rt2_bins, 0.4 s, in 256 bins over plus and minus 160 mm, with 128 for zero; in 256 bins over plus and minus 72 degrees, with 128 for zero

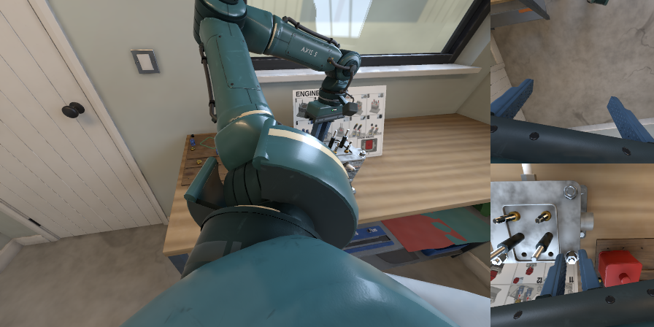R -80 -583 175, 0 0 -100, 83 56 0, 19. L 488 53 224, 0 0 -100, 0 100 0, 110. Base. Head -77 40. Camera 48 -83 455, 17 -75 -64, -98 -22 0

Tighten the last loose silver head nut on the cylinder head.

0 128 128 128 128 128 128 254 128 128 128 128 128 128 0 128 128 128 128 128
